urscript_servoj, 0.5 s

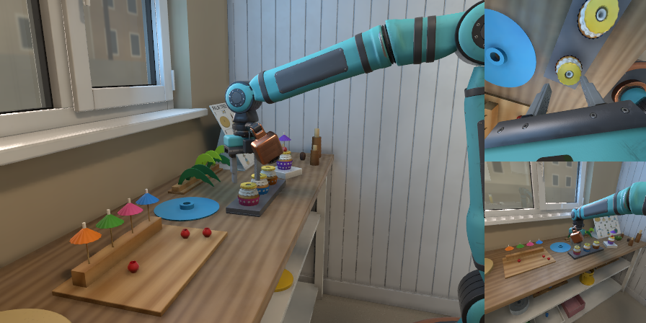R joints -11 3 105 0 72 -135, 666 116 100, 0 0 -100, -56 -83 0, 57. Camera 87 903 373, 58 -78 -23, -80 -60 -2
servoj([-0.1888, 0.0564, 1.8262, 0.0009, 1.2596, -2.3556])
rq_move(124)

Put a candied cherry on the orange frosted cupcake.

servoj([-0.3578, 0.0762, 1.8311, 0.0052, 1.2304, -1.8372])
rq_move(145)
